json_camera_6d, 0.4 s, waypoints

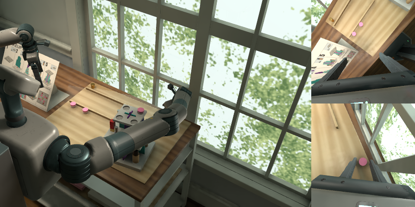R 66 53 2023, -29 38 88, 87 -29 41, 52. L -590 -134 1825, 5 75 66, 26 63 -74, 128. Base. Camera 1372, 5 -77 -64
{"right": {"position": [0.066, 0.053, 2.023], "rotation": [-0.408, -0.880, 0.241, 0.866, -0.290, 0.409], "gripper": 0.052}, "left": {"position": [-0.590, -0.134, 1.825], "rotation": [0.965, -0.209, 0.158, 0.257, 0.627, -0.736], "gripper": 0.128}, "base": [0.000, 0.000, 0.000]}

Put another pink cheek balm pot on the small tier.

{"right": {"position": [0.065, 0.053, 2.023], "rotation": [-0.408, -0.881, 0.240, 0.866, -0.290, 0.408], "gripper": 0.024}, "left": {"position": [-0.590, -0.134, 1.826], "rotation": [0.965, -0.209, 0.159, 0.257, 0.627, -0.735], "gripper": 0.128}, "base": [0.000, 0.000, 0.000]}
